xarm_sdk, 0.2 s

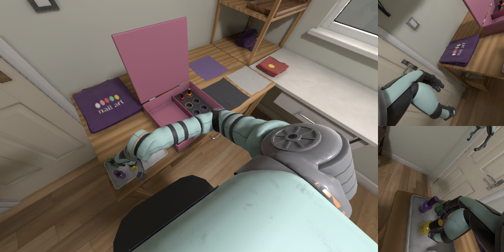R 342 65 68, 0 0 -100, 57 82 0, 34, tips 12 16 105, 18 62 105, 4 62 105. L 438 362 243, 0 0 -100, -97 26 0, 46, tips 13 -9 105, 17 -69 106, 4 -68 106. Base. Head -32 52. Camera 111 -37 591, 43 -32 -84, -52 -85 6
right.set_servo_cartesian([342.5, 64.5, 68.0, -180.0, -0.2, 145.0])
right.set_gripper_position(356)
right.move_thumb(12.4, 16.1, 104.5)
right.move_index(17.5, 62.4, 105.4)
right.move_middle(3.6, 62.4, 105.4)
left.set_servo_cartesian([438.5, 362.2, 242.9, 179.8, 0.0, -105.1])
left.set_gripper_position(490)
left.move_thumb(13.0, -9.5, 104.7)
left.move_index(17.5, -68.7, 105.6)
left.move_middle(3.6, -68.4, 105.5)
base.move(0.0, 0.0, 0.0)
head.move(-31.8, 52.2)

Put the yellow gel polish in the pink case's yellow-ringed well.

right.set_servo_cartesian([342.6, 64.4, 68.2, -180.0, -0.2, 145.0])
right.set_gripper_position(276)
right.move_thumb(12.4, 21.1, 104.5)
right.move_index(17.5, 58.4, 105.4)
right.move_middle(3.6, 58.4, 105.4)
left.set_servo_cartesian([438.4, 361.8, 243.0, 179.8, 0.0, -105.1])
left.set_gripper_position(483)
left.move_thumb(12.3, -9.8, 104.6)
left.move_index(17.2, -68.3, 105.7)
left.move_middle(3.7, -68.5, 105.5)
